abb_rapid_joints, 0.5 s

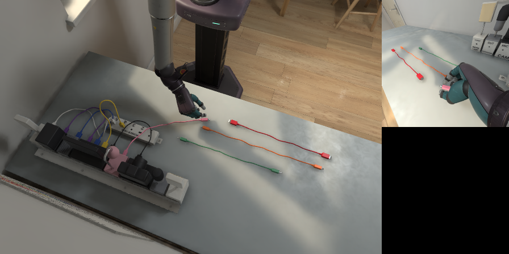R joints 4 60 0 110 -76 -50 67, 466 155 831, -27 61 -75, 92 40 0, 7, tips 14 31 124, 16 63 126, 7 43 74, -10 40 66, -21 39 59. Torso joints 733. Base. Camera 969 316 1797, -39 -17 -90, -37 93 -1
MoveAbsJ [4.4,60.1,0.2,110.4,-76.5,-50.3,67.3], vmax, fine, tool0;
g_MoveTo 7.1;
Set_thumb [14.4,31.2,124.2];
Set_index [15.6,63.1,125.8];
Set_middle [6.7,43.4,73.9];
Set_ring [-10.0,40.1,65.9];
Set_little [-21.1,39.2,59.4];
Set_torso [733.2];
Set_base [0.0,0.0,0.0];

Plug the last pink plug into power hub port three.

MoveAbsJ [3.5,65.3,0.7,105.2,-75.8,-49.4,66.7], vmax, fine, tool0;
g_MoveTo 11.5;
Set_thumb [15.4,27.7,124.2];
Set_index [14.6,66.1,124.8];
Set_middle [6.6,43.4,73.8];
Set_ring [-10.0,40.0,65.8];
Set_little [-21.4,39.2,58.8];
Set_base [0.1,0.0,0.0];
